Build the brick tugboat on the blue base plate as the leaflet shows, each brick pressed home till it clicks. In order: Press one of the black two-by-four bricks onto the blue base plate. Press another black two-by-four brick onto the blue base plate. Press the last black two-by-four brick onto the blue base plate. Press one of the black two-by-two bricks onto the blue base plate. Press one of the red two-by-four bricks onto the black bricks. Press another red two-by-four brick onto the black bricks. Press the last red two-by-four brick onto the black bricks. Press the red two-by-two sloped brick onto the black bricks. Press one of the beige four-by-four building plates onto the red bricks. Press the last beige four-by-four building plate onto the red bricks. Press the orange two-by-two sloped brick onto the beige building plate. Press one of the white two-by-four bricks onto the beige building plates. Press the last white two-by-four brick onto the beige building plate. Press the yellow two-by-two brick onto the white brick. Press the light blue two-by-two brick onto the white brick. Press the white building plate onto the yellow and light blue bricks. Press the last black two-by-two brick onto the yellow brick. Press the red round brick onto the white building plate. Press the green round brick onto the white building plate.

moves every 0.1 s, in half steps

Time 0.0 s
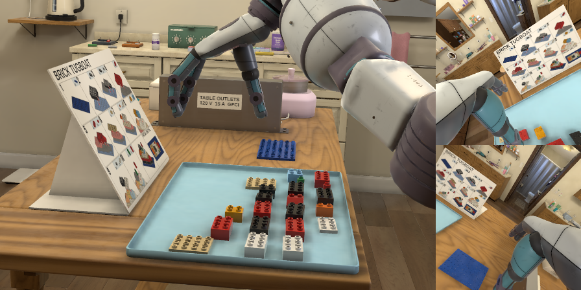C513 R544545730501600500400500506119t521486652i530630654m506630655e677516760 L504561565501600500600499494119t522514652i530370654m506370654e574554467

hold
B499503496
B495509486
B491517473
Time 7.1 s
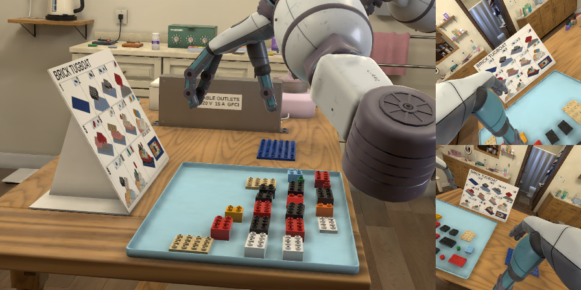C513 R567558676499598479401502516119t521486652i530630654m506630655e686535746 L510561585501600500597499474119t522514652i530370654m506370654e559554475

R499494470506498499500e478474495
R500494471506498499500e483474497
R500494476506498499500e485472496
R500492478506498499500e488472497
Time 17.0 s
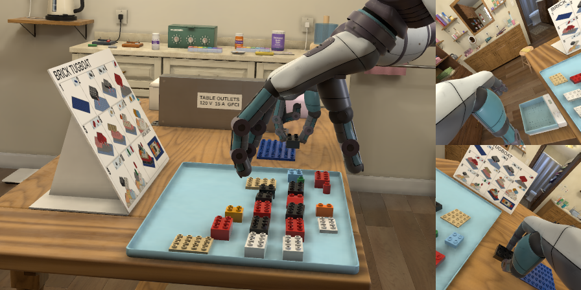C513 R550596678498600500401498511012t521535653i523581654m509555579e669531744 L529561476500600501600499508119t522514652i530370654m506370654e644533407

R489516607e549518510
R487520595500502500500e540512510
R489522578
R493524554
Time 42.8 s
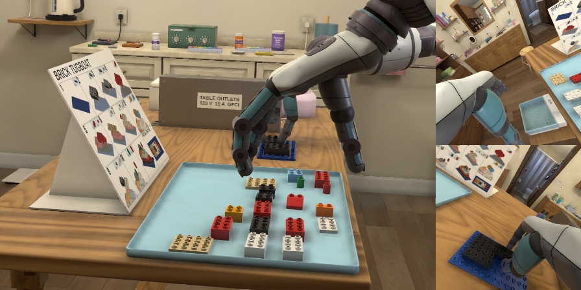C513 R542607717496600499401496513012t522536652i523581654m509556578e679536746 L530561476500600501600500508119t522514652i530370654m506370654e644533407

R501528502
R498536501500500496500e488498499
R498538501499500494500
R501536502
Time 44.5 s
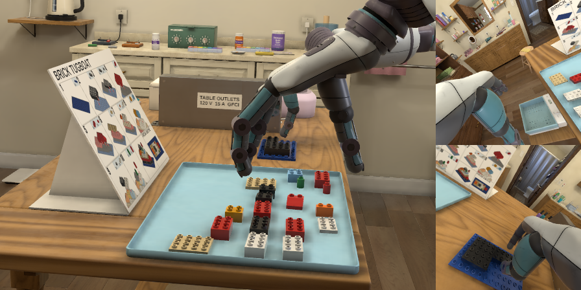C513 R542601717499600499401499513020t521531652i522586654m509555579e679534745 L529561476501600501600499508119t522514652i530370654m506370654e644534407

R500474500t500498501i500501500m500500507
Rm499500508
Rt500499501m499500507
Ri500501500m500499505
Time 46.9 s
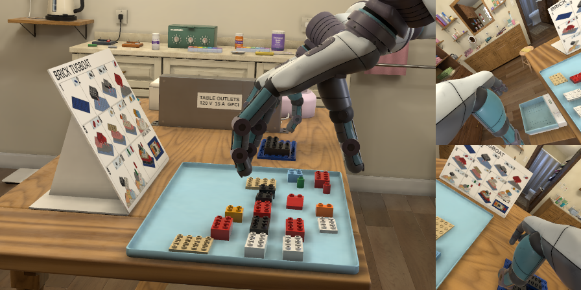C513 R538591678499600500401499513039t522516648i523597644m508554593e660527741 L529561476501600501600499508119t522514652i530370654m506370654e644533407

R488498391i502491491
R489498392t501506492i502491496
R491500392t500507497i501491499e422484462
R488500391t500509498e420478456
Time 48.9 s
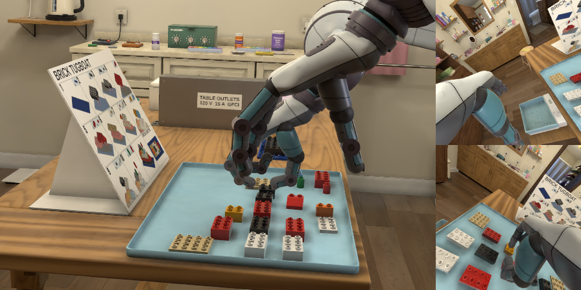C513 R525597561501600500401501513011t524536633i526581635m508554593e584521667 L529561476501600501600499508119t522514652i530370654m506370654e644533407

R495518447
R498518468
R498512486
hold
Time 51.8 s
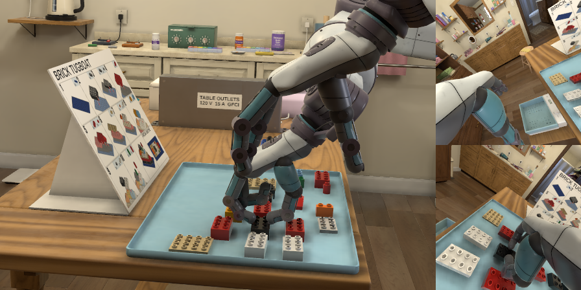C513 R524609553500600500401500512006t524538633i526576635m509554584e581527659 L529561476501600501600499508119t522514652i530370654m506370654e644533407

R501484502t500502499
R501468506m500501500
R503454516 L500500500
R506454541t500503499e519468544
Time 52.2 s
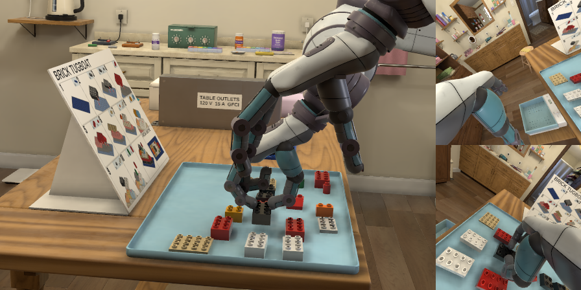C513 R525602555500600500401500512007t524538633i526575635m509555583e582524661 L529561476501600501600499508119t522514652i530370654m506370654e644533407

R511464574e530470572
R515476597500500500500e538480590
R517484605e544490598
R516488608i500498499e549490594
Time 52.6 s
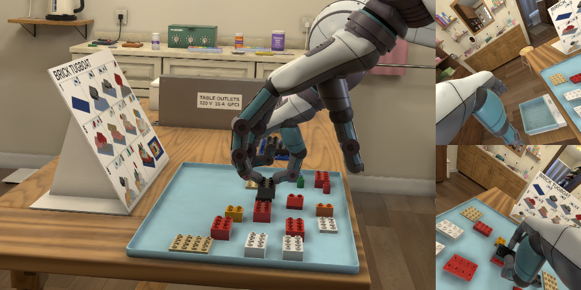C513 R528597576500600500401500512007t524538633i526575635m509555583e590520679 L529561476501600501600499508119t522514652i530370654m506370654e644533407

R515490606i500497499e553494594
R517490605t501504499m500500499e559496592
R517496607i501496498m500500498e562502588
R516494608e566500584
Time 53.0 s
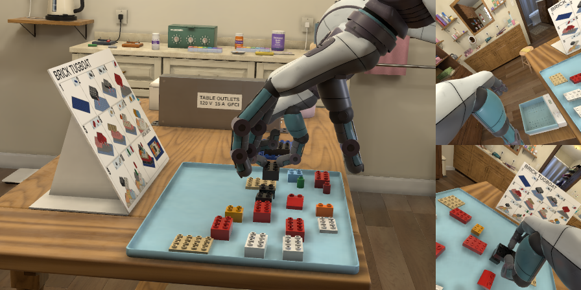C513 R532595600500600500401500512007t524538633i527575635m509555582e602519699 L529561476500600501600499508119t522514652i530370654m506370654e644533407

R517496605m500500498e570502582
R517498605t500505498i501495498m500501498e574504578 Le498500501
R515496606500500500500t500506498m500501498e581502577
R517498607e583506572
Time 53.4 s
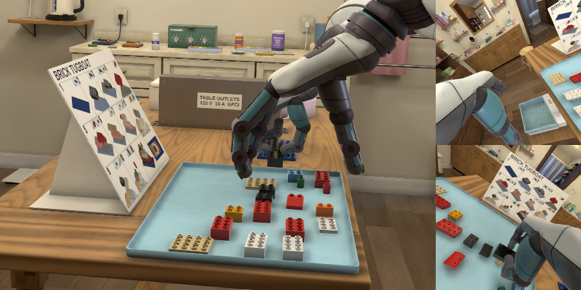C513 R535595623500600500401500512007t524538633i527576636m509556579e619520717 L529562476501600501600499508119t522514652i530370654m506370654e644534407

R515496606e585506568
R515498606i501494497m500500499e585510562
R517502607e583516554
R515498606e586512550
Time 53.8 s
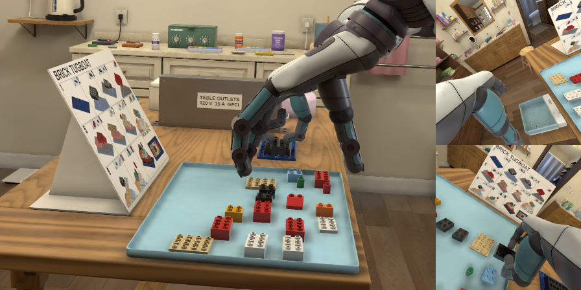C513 R539594646500600500401500512007t524538633i527576636m509556579e638522730 L529561476501600501600499508119t522514652i530370654m506370654e644533407

R517502605e586514546
R517500607e585512539
R517502607e583518536
R515502606e582520532
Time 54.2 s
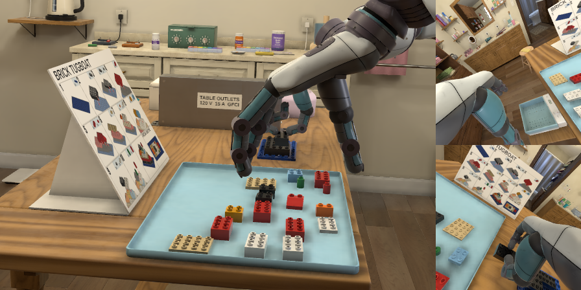C513 R543595670500600500401500512007t524538633i527576636m509556578e656526739 L529561476500600501600499508119t522514652i530370654m506370654e644533407

R515506606e576518526
R516506608e575518522
R517506605500498500500e570518518
R517508605e567518515
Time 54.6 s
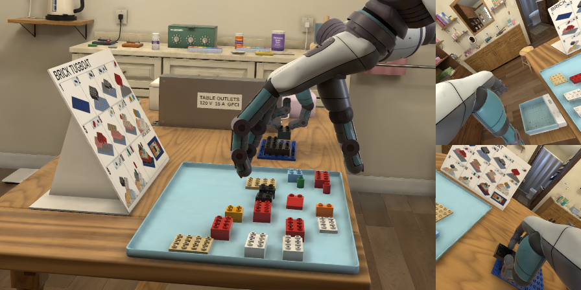C513 R546596693500600500401500511007t524538633i527576636m509556578e673530744 L529561476501600501600499508119t522514652i530370654m506370654e644533407

R517510605e561516511
R515514597e553514508
R512514585
R508516565
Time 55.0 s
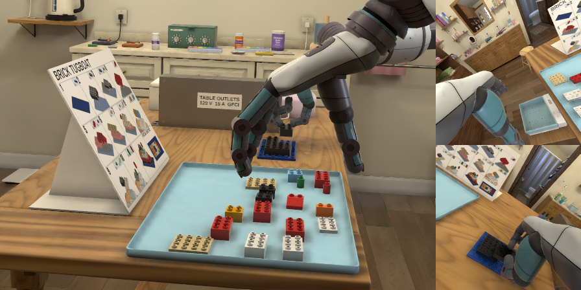C513 R549599713500600499401500511007t524538633i527576636m509556578e684533746 L529561476501600501600499508119t522514652i530370654m506370654e644533407

R507518543
R504514522
Rt501505498i501495498
Rt501503499i501497499m500500501
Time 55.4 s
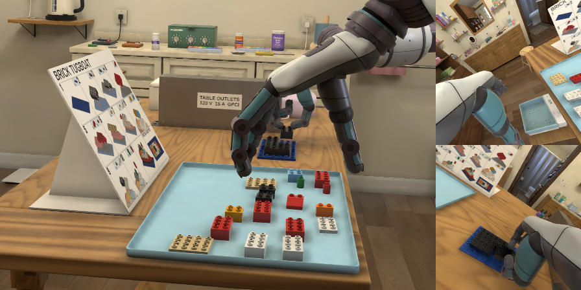C513 R550601717500600500401500511007t524538633i527576636m509556578e687535746 L529561476501600501600499508119t522514652i530370654m506370654e644533407

R500500500i500497499m500499502
Rm500499503
R498502501500502500500m500499503
R498504501501506497500m500500503
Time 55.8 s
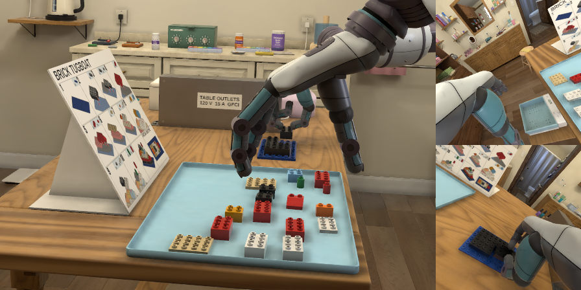C513 R550601717500600500401500512006t525538633i526576636m509555582e687535746 L529561476501600501600499508119t522514652i530370654m506370654e644533407

R498510501501506497500
R499518498
R498524496
R496524497
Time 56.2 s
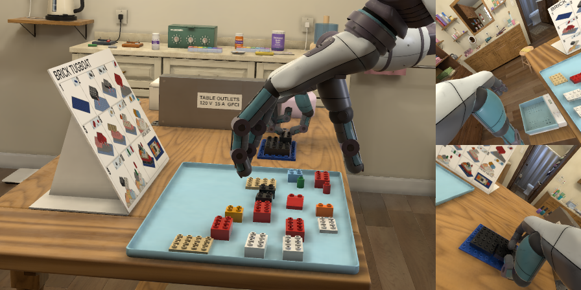C513 R550606717501600500401501514006t525538633i526576636m509555583e685535746 L529561476501600501600499508119t522514652i530370654m506370654e644533407

R495518498
R496512497
R499508498
R500506500
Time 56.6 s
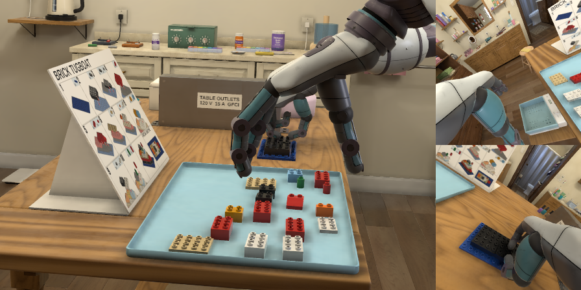C513 R549608717501600500401501514007t525538634i526576636m509555583e684536746 L529561476501600501600499508119t522514652i530370654m506370654e644533407

hold
Rt500503498
Rt500504498i501496498m500500499
Rm500500498
Rt500505498i501495498m500500497
Rt500503499i500498499m500500499
R500502500t499500500i499500500m500500502
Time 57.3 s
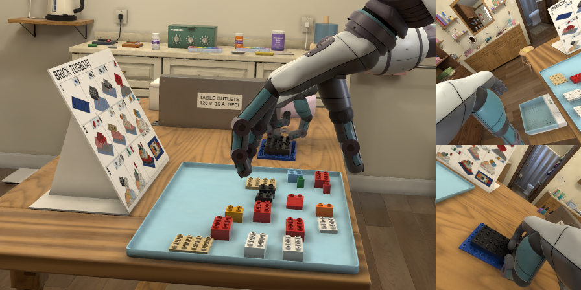C513 R549608717501600500401501514007t525538633i526575636m509555581e684536746 L529561476501600501600499508119t522514652i530370654m506370654e644533407

R500500500t500499500i500501500
hold
R500496500t500498500i500502500
R500492500t500498500i500502500e503490501
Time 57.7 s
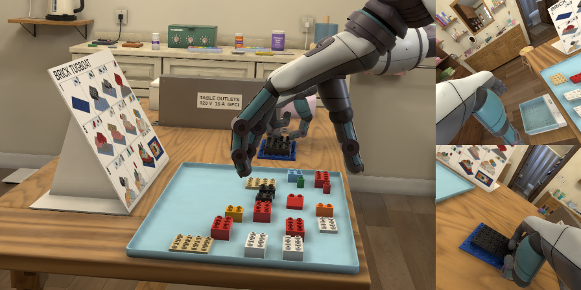C513 R549608717501600500401501514008t524537633i526576636m509555583e684536746 L529561476501600501600499508119t522514652i530370654m506370654e644533407

R506490499t500497500i499505500m500499503
R517492499t500499500m500499506
R524496500m500500507
R522500500m500500505
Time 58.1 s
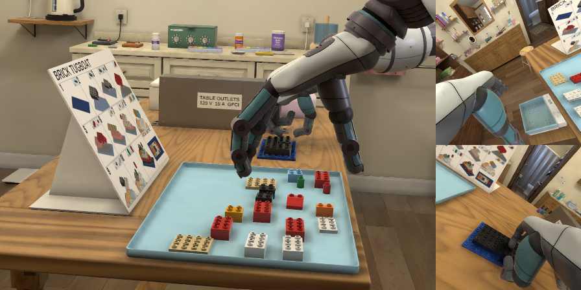C513 R552606717501600500401501514012t524535633i526581636m509554589e687536746 L529561476501600501600499508119t522514652i530370654m506370654e644533407

R515506499m500500503
R506508499m500500502
R502512499
R500518500m500500501
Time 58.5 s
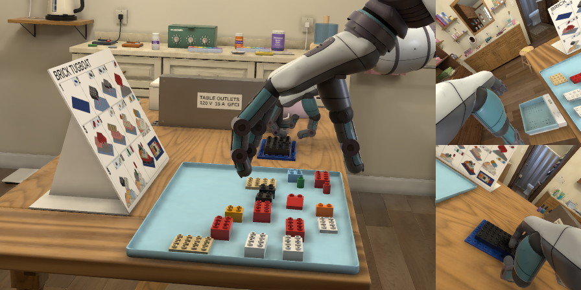C513 R554608716501600500401501514012t524535633i526581635m509554592e689536747 L529561476501600501600499508119t522514652i530370654m506370654e644533407

R501522502
R501530502i500500501
R503536501
R504544500
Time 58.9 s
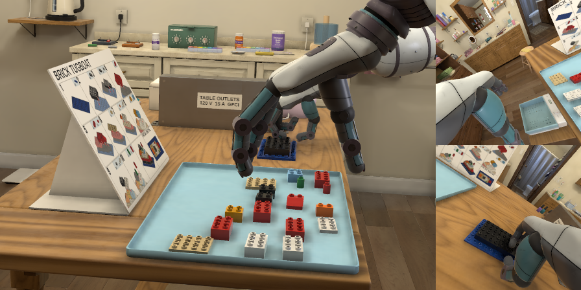C513 R554609717499600500401499514011t524535633i526580633m509554593e689537747 L529561475500600501600500508119t522514652i530370654m506370654e644533407

R504542500i499502504
hold
Ri499503506
R504540500i499504507
Ri498504508
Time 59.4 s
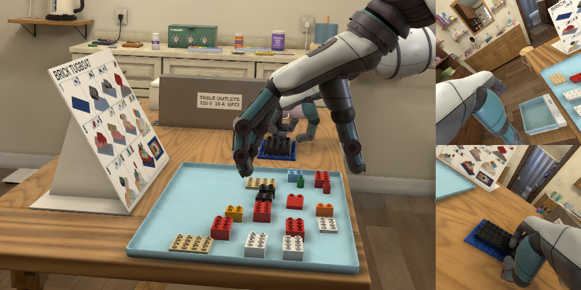C513 R553610717497600500401497514010t524535633i527579631m509554593e689538747 L530561475500600501600500508119t522514652i530370654m506370654e644533407

R506534499i498505508
R506524499i498506509
R504516500i498506508
R503510501
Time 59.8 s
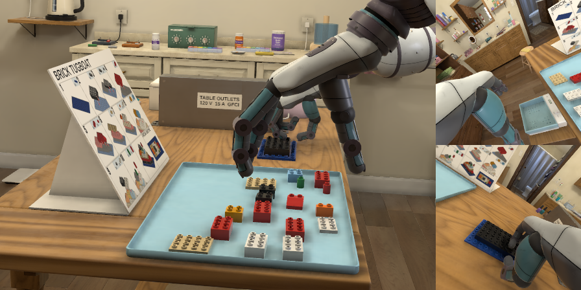C513 R554608716498600500401498514011t524535633i526580636m509554593e690538747 L529561475500600501600500508119t522514652i530370654m506370654e644533407

R501510502i499506504
R501510502i499506503
R501500502i499506502
R499482503e496488500
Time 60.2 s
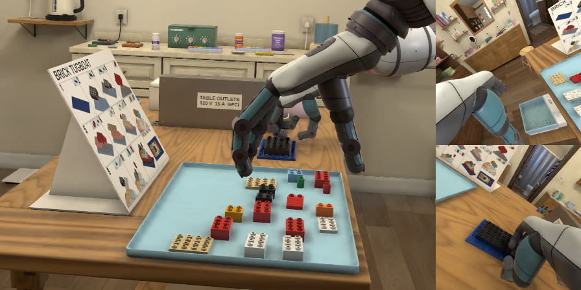C513 R554608716500600500401500514013t524535633i525583639m509554593e690537747 L529561476500600501600499508119t522514652i530370654m506370654e644533407

R498464501i500504500e500486500 L498500501
R499454498i501498497e503488501
R502464499i501496496e503492501
Ri501496497e500496500
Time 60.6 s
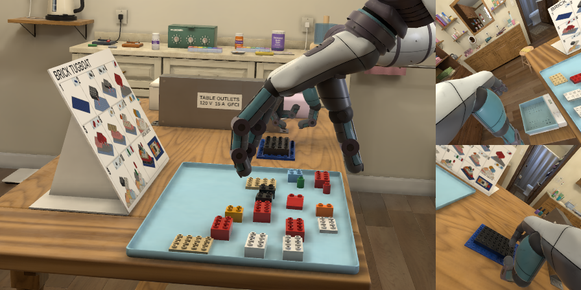C513 R554600716501600500401501514013t524535633i526583637m509554593e690535747 L529561476501600501600499508119t522514652i530370654m506370654e644533407

R500498500
hold
hold
Rt500499501i499501502
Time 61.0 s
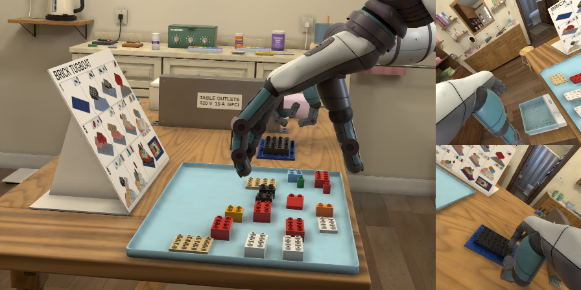C513 R554599716501600500401501514012t524535633i526582636m509554593e690535747 L529561476501600501600499508119t522514652i530370654m506370654e644533407

Rt500492510i497511512
Rt501477519i496529519
Rt501464518i497540514
Rt498464508i499532503
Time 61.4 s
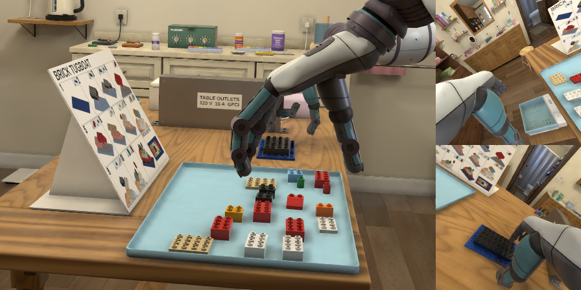C513 R554599716501600500401501514062t525505654i521620655m509554593e690535747 L529561476501600501600499508119t522514652i530370654m506370654e644533407

Rt497476500i500514498
Rt497489498i500505498
Rt498494499i500506498
hold
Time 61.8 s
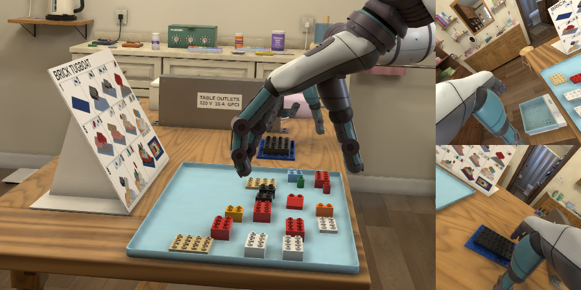C513 R554599716501600500401501514082t521487652i522625654m509554593e690535747 L529561476501600501600499508119t522514652i530370654m506370654e644533407

R499496498t500507501i500497500
R498488490t500511501i500492500
R494480474t500513501i500491500
R490478451t500511500i500492499
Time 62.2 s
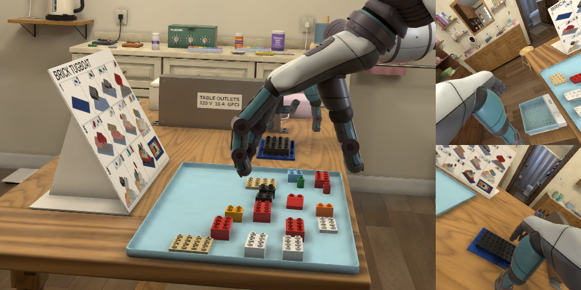C513 R553596713501600500401501514064t522500653i522615655m509554593e689534746 L529561476501600501600499508119t522514652i530370654m506370654e644533407

R485480432500498500500t500511500i500492499e464482495
R481484414t500511500i500491500e453478494
R479486404500498500500t500511500i500490500e443480492
R479492399500498500500t500511500i500490500e438484490
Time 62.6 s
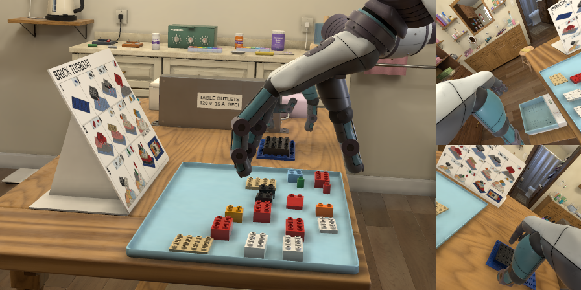C513 R549593693501600500401501513045t522513653i522603655m509554593e679530745 L529561476501600501600499508119t522514652i530370654m506370654e644533407

R478494398501496502500t500510500i500489500e434482487
R480498397t500509500i500489500e427480481
R478498398t500509500i501489500e424482479
R478500398498498501500t500508500i500495500e421482473
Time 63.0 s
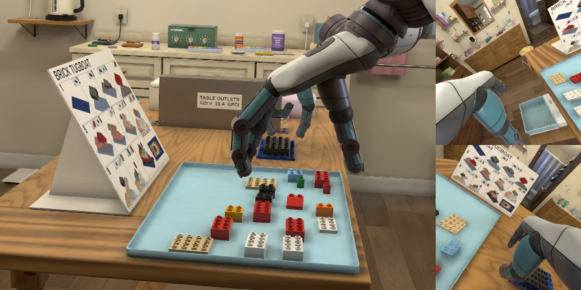C513 R544592671500600500401500511027t522525653i522590655m509554593e663526741 L529561476501600501600499508119t522514652i530370654m506370654e644533407

R475500397498496501500t500502500i500496500e419480470
R478502398t500502500e418482466
R480502397500498500500i500496500m500500499
R480504397501496502500t500500499i500499500m500500501
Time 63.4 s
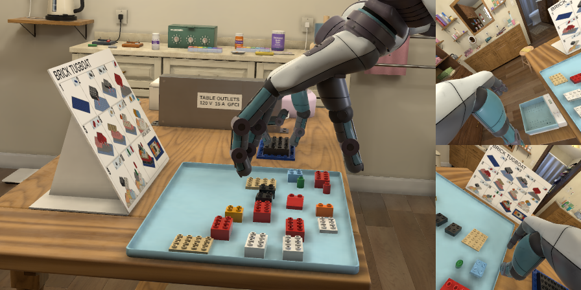C513 R540592648500600500400500509022t521528653i522587655m509554592e645522734 L529561476501600501600499508119t522514652i530370654m506370654e644533407

R478510398t500501500m500500501e417494455
R476510398498498501500i500501500e419488450
R479510399498498501500e418492444 Le500502500
R479512399e419500441
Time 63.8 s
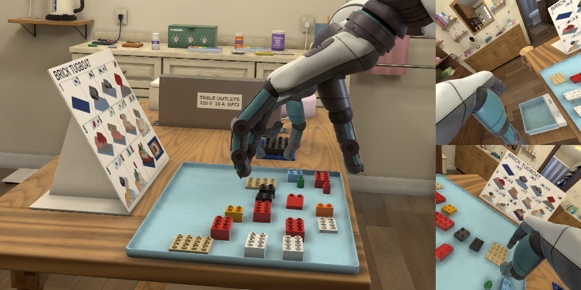C513 R535595626499600500400499507022t522528653i522588655m509554593e626521723 L529561476501600501600499508119t522514652i530370654m506370654e644534408

R480514406501496502500e424502438
R484522419e435506447
R487524435e451512457
R491520458e469508473
